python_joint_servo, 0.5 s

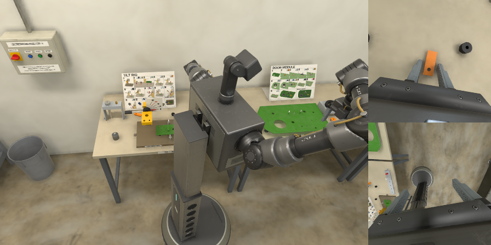R joints -23 147 57 110 -84 53 153, 409 -285 652, 0 0 -100, 0 -100 0, 110. L joints 37 67 -100 50 -22 46 14, 314 613 15, 13 -49 -86, -97 -26 0, 38. Torso joints 915. Base. Camera -437 -649 1341, 29 64 -71, 92 -39 3
right.servo_j([-0.403, 2.561, 0.998, 1.921, -1.460, 0.919, 2.675])
right.gripper.move(0.110)
left.servo_j([0.645, 1.163, -1.738, 0.879, -0.385, 0.800, 0.247])
left.gripper.move(0.038)
torso.move(0.915)
base.move(0.000, 0.000, 0.000)

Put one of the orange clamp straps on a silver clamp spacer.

right.servo_j([-0.402, 2.560, 0.998, 1.922, -1.460, 0.919, 2.676])
left.servo_j([0.662, 1.191, -1.737, 0.925, -0.401, 0.780, 0.245])
left.gripper.move(0.014)
